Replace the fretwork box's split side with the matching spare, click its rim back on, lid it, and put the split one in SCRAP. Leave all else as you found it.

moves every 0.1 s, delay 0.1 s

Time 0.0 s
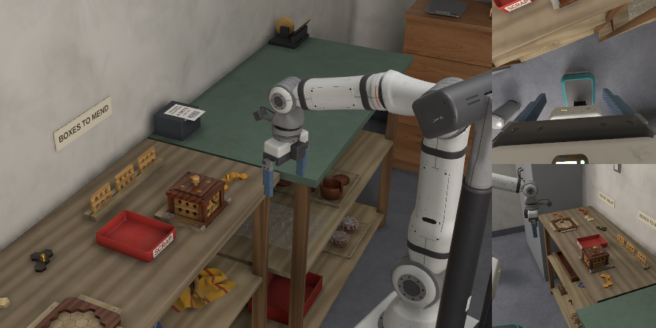C531 R524734622501600500566499575110e597654566

hold
B502500500
B509500500
B518500499
B527500498
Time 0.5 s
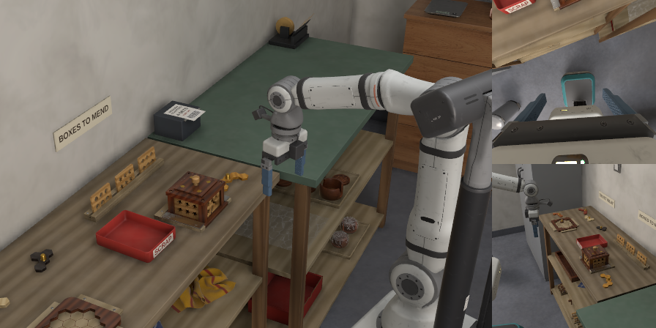C531 R522734624501600500566499575110e594654569

B535500497
B542500496
B547500495
B551499494
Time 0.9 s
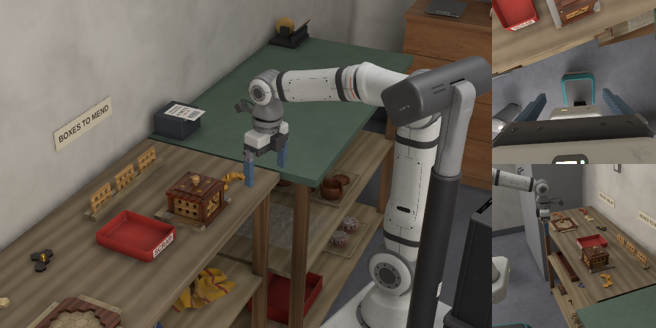C531 R509734635501600500566499575110e582654580

B554499493
B554499494
B552499495
B548499495
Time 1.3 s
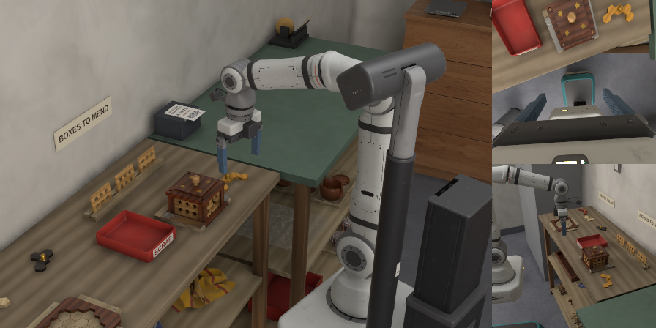C531 R493734651501600500567499574110e566654594

B544499496
B537499498
B529498499
B520498501
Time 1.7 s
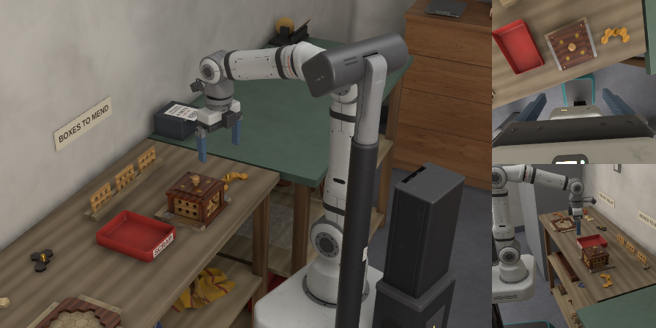C531 R483734661501600500568499574110e556654603

B511498502
hold
hold
hold
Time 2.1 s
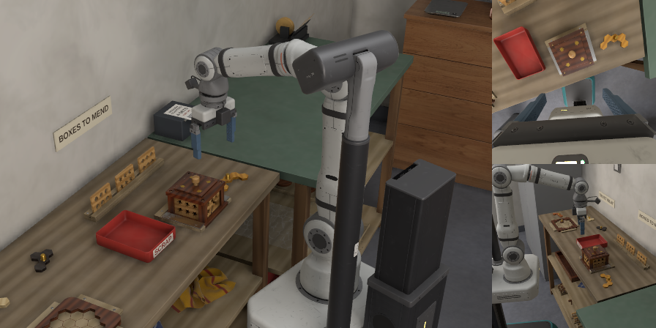C531 R481734664501600500568499573110e552654607

hold
R496501504500508500460 B500500500
R492503507500516500460
R489504509500520500460
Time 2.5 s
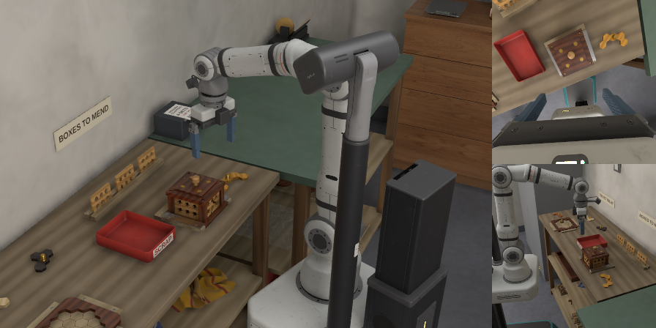C531 R480734665501600500573499568110e551654607

R490504509500520500460
R491504509500520500460
R490505509500520501460
R490506508500520501464
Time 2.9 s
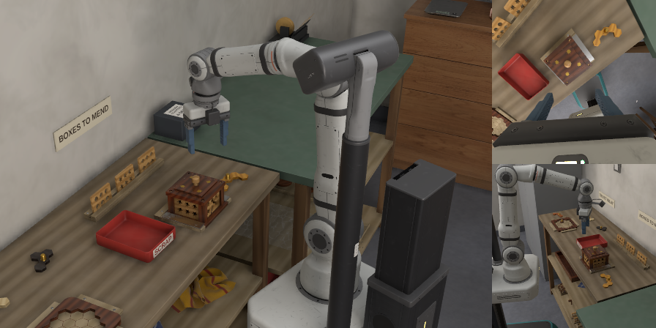C531 R476736669501600500589499545077e547654611

R491505508500520500500
R491506508500520500500
R491507508500520500500
R491507507500520500500
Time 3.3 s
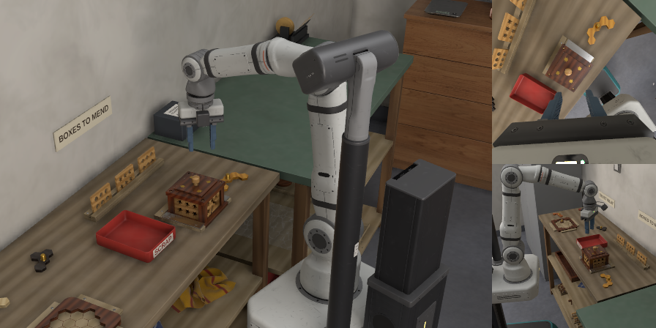C531 R472738672501600500599499517045e542655614

R491508508500520500500
R492509507500520501500
R493510506500520501500
R494510505500519500500
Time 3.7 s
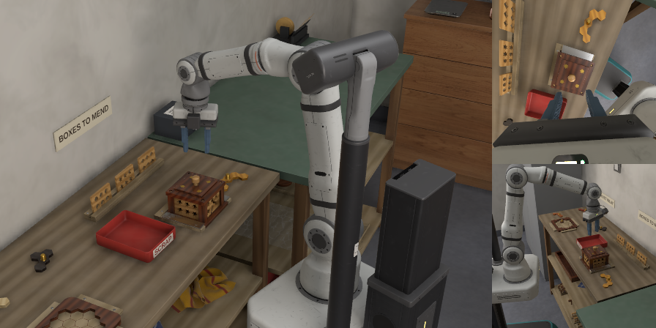C531 R468742675500600500599500488045e538656618

R494511505500519500500
R495512505500520500500
R497511503500519500500
R498508502500512500500
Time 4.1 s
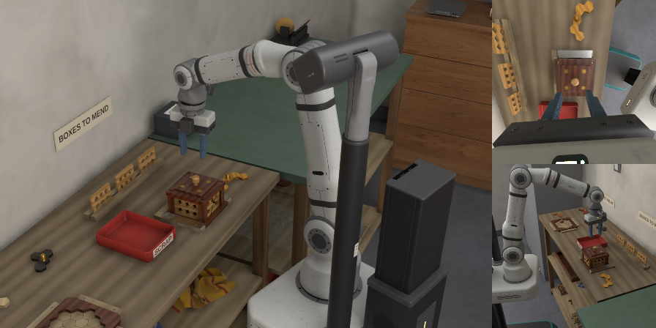C531 R466747677500600500592500461045e535657620

hold
hold
hold
hold
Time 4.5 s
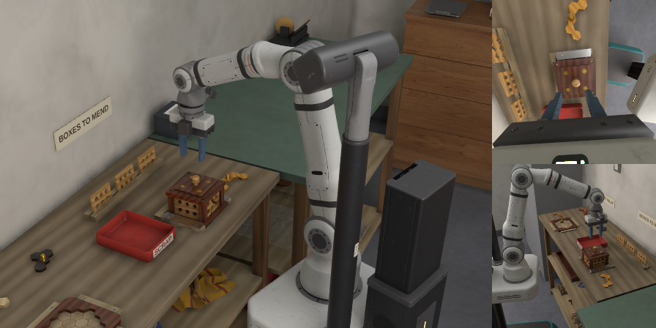C531 R466748677500600500589500454045e534657621

R503510499500499500500
R505520499
R504527499500499500500
R503529500500499500500
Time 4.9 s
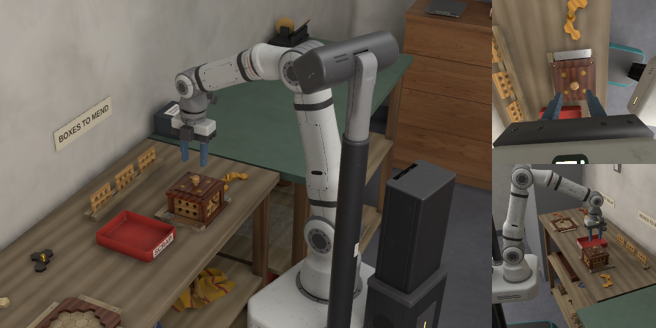C531 R467754677500600500589500455045e534657622

R502530500
R501528500501499500500
R500521500
R500513500
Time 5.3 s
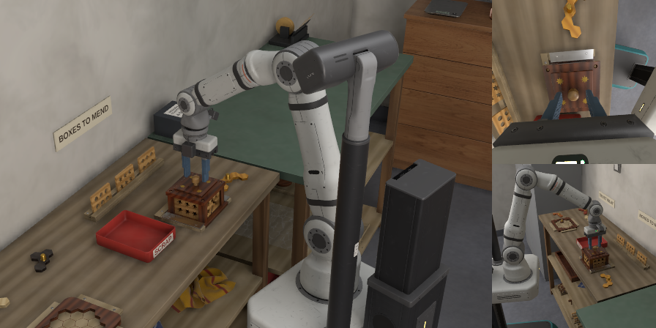C531 R468766677500600500590500457045e529659625

R500505500
hold
hold
R500500500500500500460
R500500500500500500460
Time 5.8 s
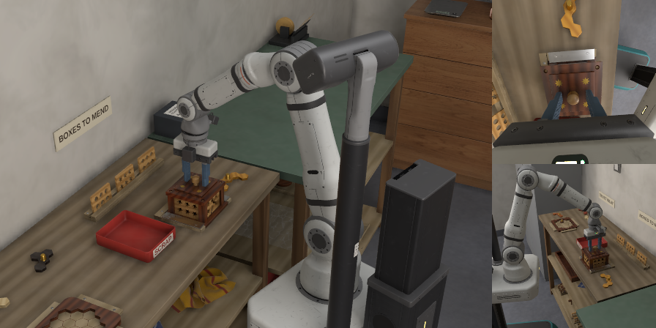C531 R468768677500600500590500457045e529659625

R500500500500500500460
R500499500500500500464
hold
hold
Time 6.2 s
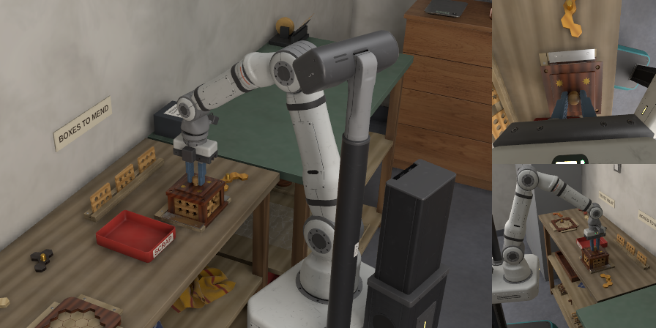C531 R468768677500600500590500457022e529659625

hold
hold
R499489501
R497479503
R489477512
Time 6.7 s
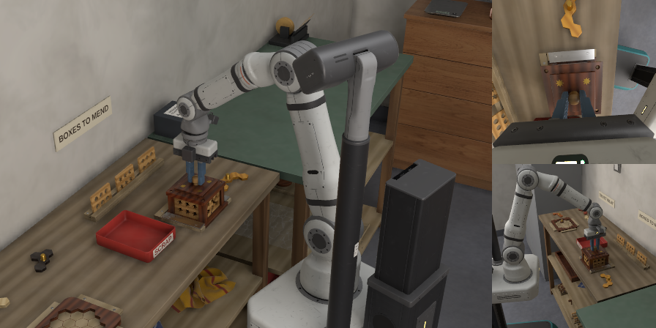C531 R467766677500600500590500457021e529659625

R481483522
R471493533499500500500
R467501539
R465507541
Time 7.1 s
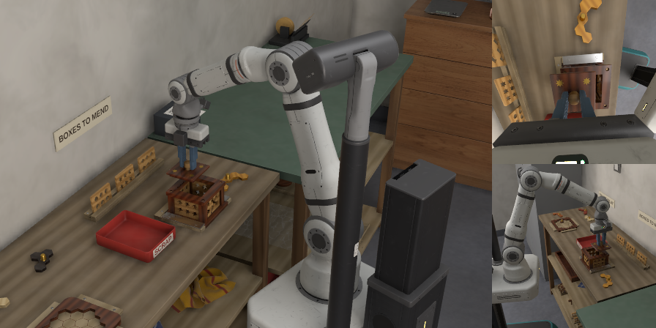C531 R460759685500600500590500457021e525661629

R466511539
R470516534
R476522528
R482530522
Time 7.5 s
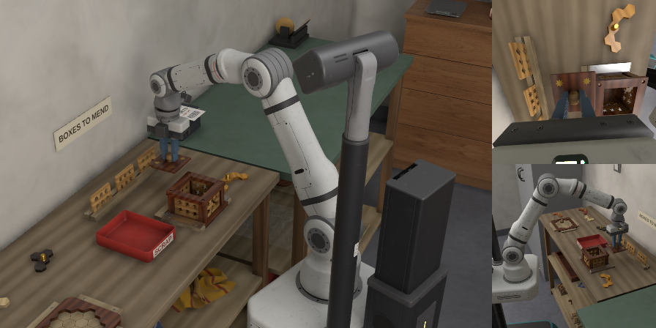C531 R447764701500600499590499457021e512671643

R487537515
R493539509
R497537504
R499526501
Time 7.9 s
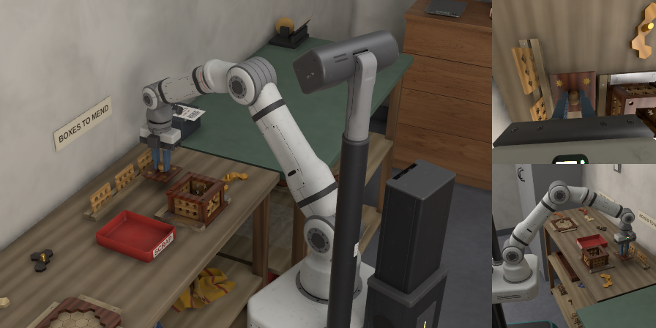C531 R441778708500600499590499457021e504680650

R500514500
R500504500
R501501499
hold
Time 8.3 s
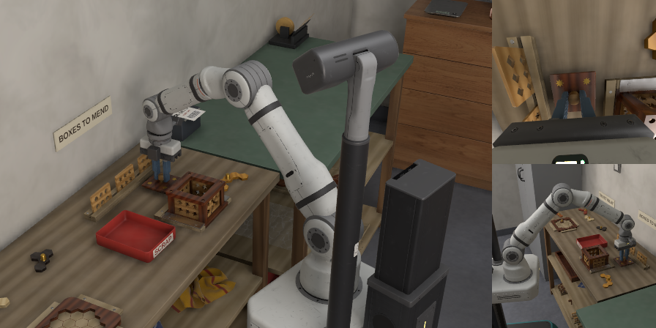C531 R441786708500600500590500457021e501682652

hold
R500499500
hold
R500500500500500500515
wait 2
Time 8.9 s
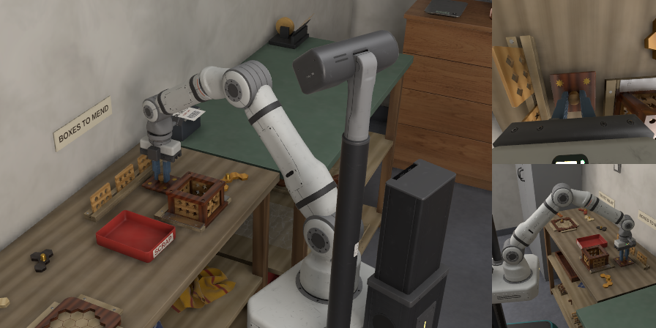C531 R441786708500600500590500457021e501682652

hold
hold
hold
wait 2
R501486499
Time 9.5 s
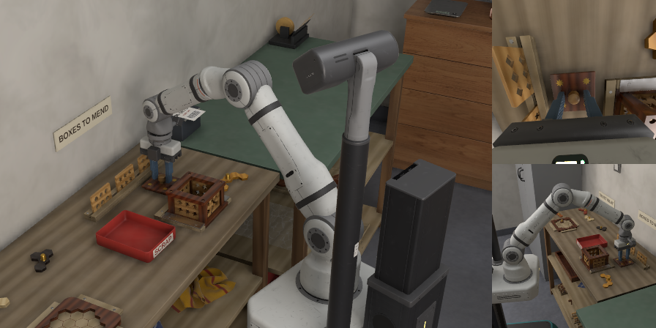C531 R441786708500600500590500457036e501682652

R503472497
R508463493
R513465488
R519471482
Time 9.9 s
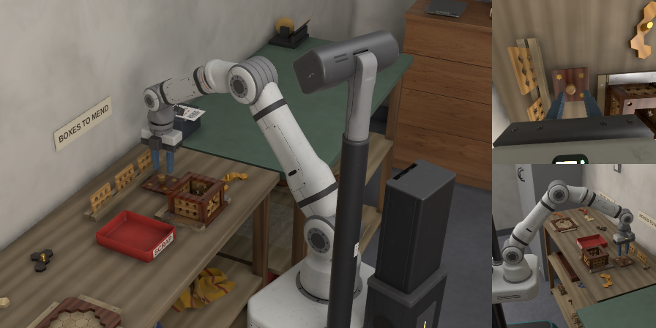C531 R443775706500600500590500457036e505678649

R525478476
R532487470
R536493465
R539497462
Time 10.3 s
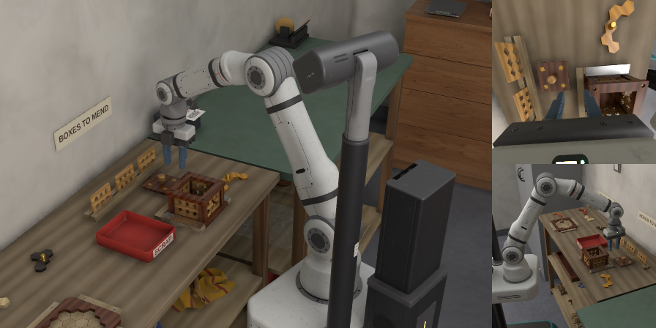C531 R456767694500600500590500457036e518666637

R540498461
R541498461
R540498462
R533499468
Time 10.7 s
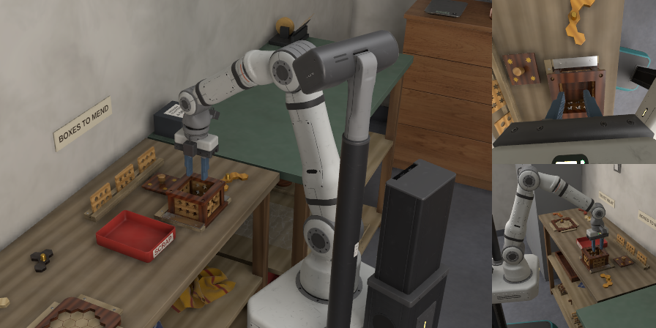C531 R470766680500600500590500457036e528660627

R525499476
R513500487
hold
R500500500
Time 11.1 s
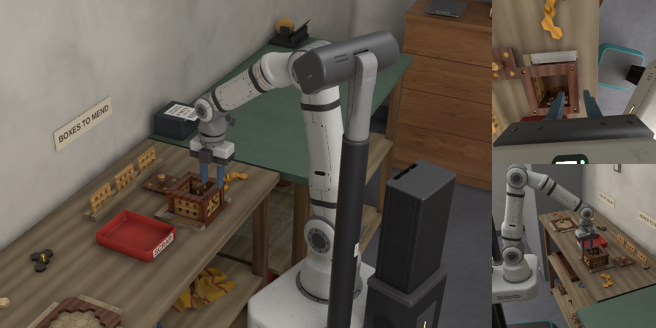C531 R479766671500600500590500457036e538656619

hold
R500501500
R499511500500501500500
R499520500
